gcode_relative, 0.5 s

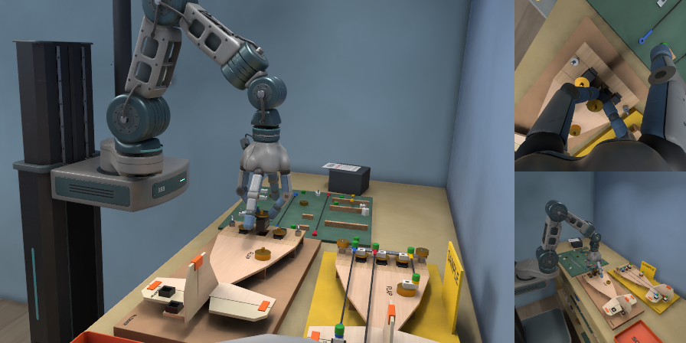R 490 -104 900, 1 0 -100, 100 7 1, 16, tips 0 -16 158, 109 0 150, 0 19 158, -109 0 149. Base. Camera 848 -1126 1254, -34 91 -24, 93 35 4

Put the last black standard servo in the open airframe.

G91 G1 X0.1 Y0.4 Z-11.6 A-1.2 B-0.7 C0.1 S1.3
